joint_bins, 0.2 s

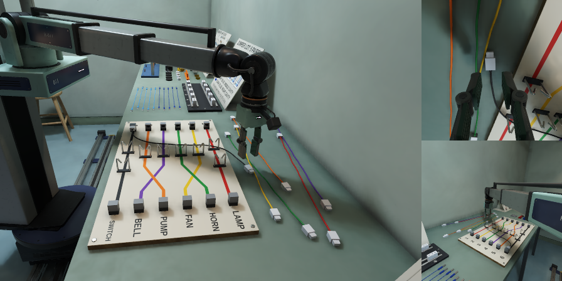R joints 26 88 216 216 0 -88 -144, 851 -387 60, 0 0 -100, -88 -47 0, 28. Torso joints 606. Camera 760 -1053 415, -2 90 -44, 100 4 4

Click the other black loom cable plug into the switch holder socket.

128 123 129 129 128 133 128 74 128
